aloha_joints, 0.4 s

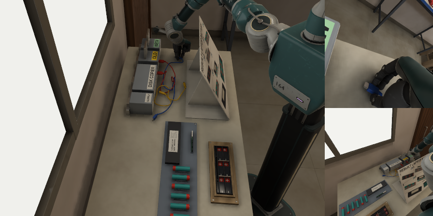R joints 60 106 -129 75 91 -47 126, -11 -702 17, 6 12 -99, -88 -45 -11, 14, tips 15 32 124, 24 62 125, 6 62 125, -10 40 65, -21 39 59. Torso joints 742. Base. Camera 826 385 1012, -39 -58 -71, -83 55 1
[1.049, 1.847, -2.252, 1.301, 1.590, -0.820, 2.193, 0.15, 0.015, 0.032, 0.124, 0.024, 0.062, 0.125, 0.006, 0.062, 0.125, -0.010, 0.040, 0.065, -0.021, 0.039, 0.059, 0.742, 0.000, 0.000, 0.000]

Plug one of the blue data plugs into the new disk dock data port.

[0.999, 1.786, -2.226, 1.316, 1.472, -0.893, 2.353, 0.00, 0.016, 0.043, 0.121, 0.023, 0.056, 0.123, 0.006, 0.057, 0.124, -0.010, 0.040, 0.061, -0.020, 0.039, 0.055, 0.742, 0.000, 0.000, 0.000]
